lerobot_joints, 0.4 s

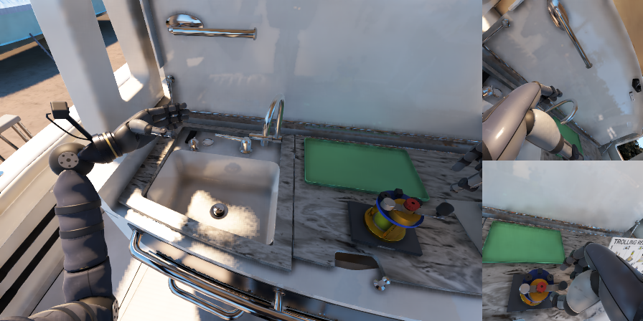R joints 125 86 -98 137 76 -91 85, 414 -334 263, 12 19 -98, 84 -54 0, 26, tips 14 18 124, 16 76 126, 6 44 74, -9 40 66, -21 39 60. L joints 14 14 21 117 80 -70 55, 519 204 257, 14 -99 7, -99 -13 7, 96, tips 15 12 123, 21 -106 124, 4 -106 125, -13 -107 122, -28 -104 102. Torso joints 734. Base. Camera 129 10 546, 69 9 -72, 12 -99 0
{"right_j1.pos": 125.4, "right_j2.pos": 86.2, "right_j3.pos": -98.3, "right_j4.pos": 136.9, "right_j5.pos": 75.8, "right_j6.pos": -90.9, "right_j7.pos": 84.9, "right_grip.pos": 28, "right_thumb_x.pos": 13.9, "right_thumb_y.pos": 18.5, "right_thumb_z.pos": 123.5, "right_index_x.pos": 16.0, "right_index_y.pos": 75.9, "right_index_z.pos": 126.4, "right_middle_x.pos": 6.0, "right_middle_y.pos": 44.0, "right_middle_z.pos": 74.4, "right_ring_x.pos": -9.5, "right_ring_y.pos": 40.3, "right_ring_z.pos": 65.8, "right_little_x.pos": -21.2, "right_little_y.pos": 38.9, "right_little_z.pos": 59.8, "left_j1.pos": 14.5, "left_j2.pos": 13.7, "left_j3.pos": 21.3, "left_j4.pos": 117.3, "left_j5.pos": 79.9, "left_j6.pos": -70.3, "left_j7.pos": 54.6, "left_grip.pos": 100, "left_thumb_x.pos": 15.0, "left_thumb_y.pos": 12.0, "left_thumb_z.pos": 123.1, "left_index_x.pos": 21.1, "left_index_y.pos": -105.6, "left_index_z.pos": 124.2, "left_middle_x.pos": 4.0, "left_middle_y.pos": -106.2, "left_middle_z.pos": 125.3, "left_ring_x.pos": -12.6, "left_ring_y.pos": -106.9, "left_ring_z.pos": 121.5, "left_little_x.pos": -28.1, "left_little_y.pos": -104.4, "left_little_z.pos": 102.2, "t1.pos": 733.9, "forward.pos": 0.0, "left.pos": 0.0, "turn_left.pos": 0.0}

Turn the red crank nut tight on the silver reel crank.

{"right_j1.pos": 127.2, "right_j2.pos": 87.1, "right_j3.pos": -95.6, "right_j4.pos": 137.1, "right_j5.pos": 79.6, "right_j6.pos": -92.1, "right_j7.pos": 84.7, "right_grip.pos": 27, "right_thumb_x.pos": 14.6, "right_thumb_y.pos": 19.1, "right_thumb_z.pos": 124.6, "right_index_x.pos": 15.1, "right_index_y.pos": 74.8, "right_index_z.pos": 126.2, "right_middle_x.pos": 6.0, "right_middle_y.pos": 44.0, "right_middle_z.pos": 74.5, "right_ring_x.pos": -9.5, "right_ring_y.pos": 40.5, "right_ring_z.pos": 65.7, "right_little_x.pos": -21.0, "right_little_y.pos": 38.9, "right_little_z.pos": 59.9, "left_j1.pos": 14.5, "left_j2.pos": 13.7, "left_j3.pos": 21.2, "left_j4.pos": 117.3, "left_j5.pos": 79.9, "left_j6.pos": -70.3, "left_j7.pos": 54.7, "left_grip.pos": 100, "left_thumb_x.pos": 15.0, "left_thumb_y.pos": 12.0, "left_thumb_z.pos": 123.1, "left_index_x.pos": 21.1, "left_index_y.pos": -105.6, "left_index_z.pos": 124.2, "left_middle_x.pos": 4.0, "left_middle_y.pos": -106.2, "left_middle_z.pos": 125.3, "left_ring_x.pos": -12.6, "left_ring_y.pos": -106.9, "left_ring_z.pos": 121.5, "left_little_x.pos": -28.2, "left_little_y.pos": -104.4, "left_little_z.pos": 102.2, "t1.pos": 733.9, "forward.pos": 0.1, "left.pos": 0.0, "turn_left.pos": 0.0}
